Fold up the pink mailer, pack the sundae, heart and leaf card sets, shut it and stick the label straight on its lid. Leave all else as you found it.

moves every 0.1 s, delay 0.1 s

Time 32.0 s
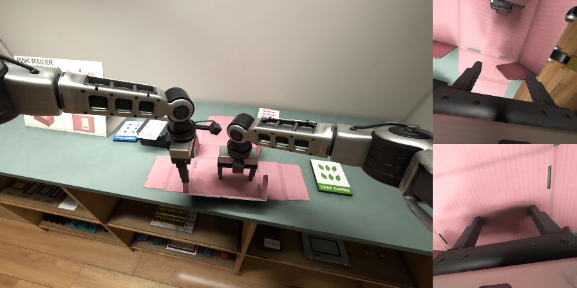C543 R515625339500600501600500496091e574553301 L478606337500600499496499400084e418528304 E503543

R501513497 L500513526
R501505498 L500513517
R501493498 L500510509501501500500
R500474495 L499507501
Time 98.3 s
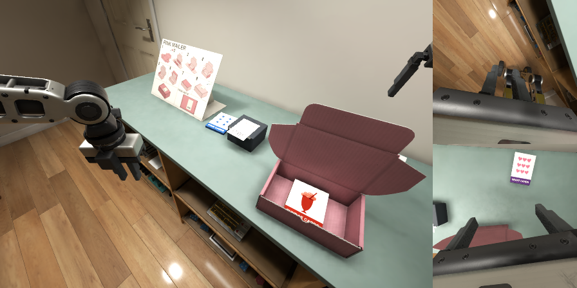C544 R618551342516596523590495457110e624521263 L444595316500600500600500502026e388516276 E500544

R548534521506509496500
R542542519506509496500
R536548516506509497500
R529553514506509497500
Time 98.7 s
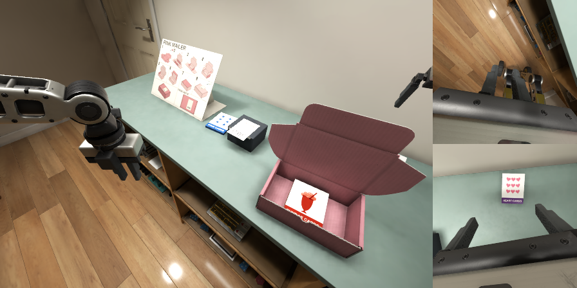C544 R637566351523593528583496445110e624526265 L444595316500600500600500502026e388516276 E500544

R524556512506508497500
R522557511506508497500e498514507
R521557510506508497500
R520555510505508498500
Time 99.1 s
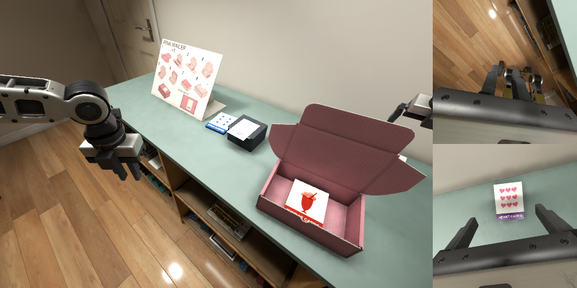C544 R649592357532589532574498433110e623534268 L444595316500600500600500502026e388516276 E500544

R518550509505507498500
R513537507504505498500
R507524504502503499500
R502512502
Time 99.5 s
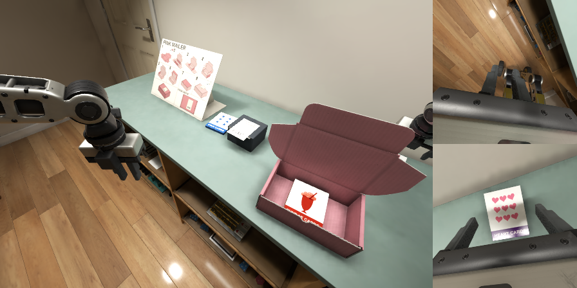C544 R655607360536587534568500427110e619541274 L444595316500600500600500502026e388516276 E500544

R500505501501500500500
hold
hold
R499506500
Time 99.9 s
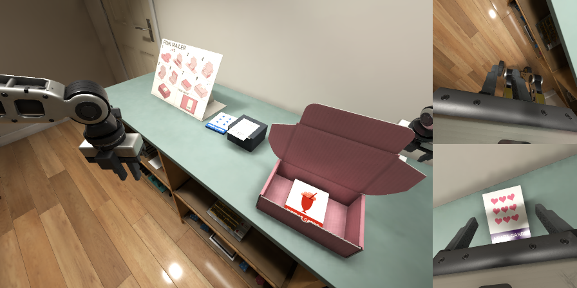C544 R655609360536587534568500427110e618541274 L444595316500600500600500502026e388516276 E500544

R499512501
R498520502
R498525501
R499524501
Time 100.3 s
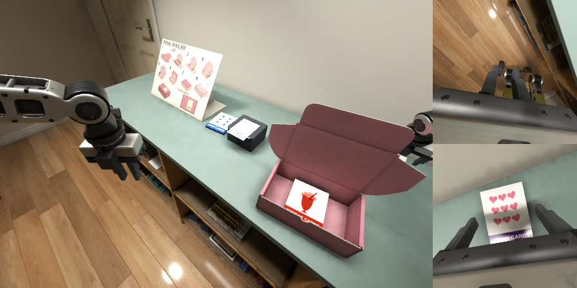C544 R655615360536587534568500427110e617543275 L444595316500600500600500502026e388516276 E500544

R500519500
R500514500
R500509500
hold
